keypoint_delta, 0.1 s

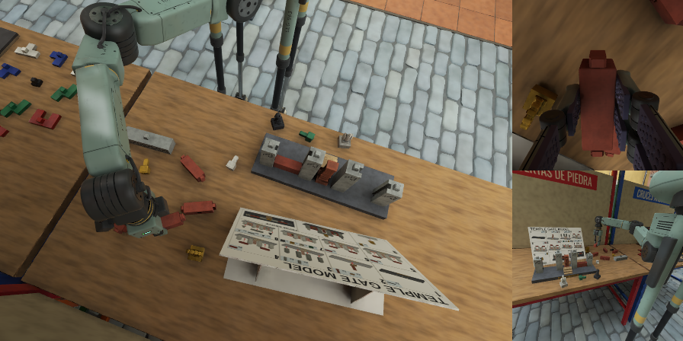R -201 655 116, 0 100 0, -34 0 94, 27. Base. Camera 761, 4 93 36, 100 -5 0

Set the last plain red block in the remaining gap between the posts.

R546465507506501517495501489 B500500500
